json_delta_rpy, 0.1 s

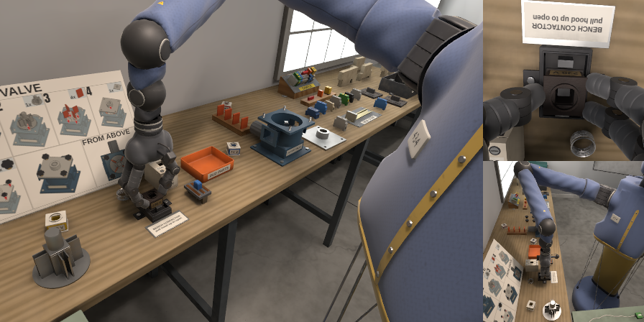R 638 -198 905, 1 0 -100, 61 79 0, 36, tips 0 -29 176, 15 29 178, -15 30 178. Base. Camera 386 403 1424, 6 -84 -54, -99 -13 10

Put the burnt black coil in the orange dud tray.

{"arm": {"position": {"x": -2.9, "y": -5.6, "z": 16.4}, "rotation": {"roll": 0.0, "pitch": 0.0, "yaw": -0.5}, "grip": 0.14}}
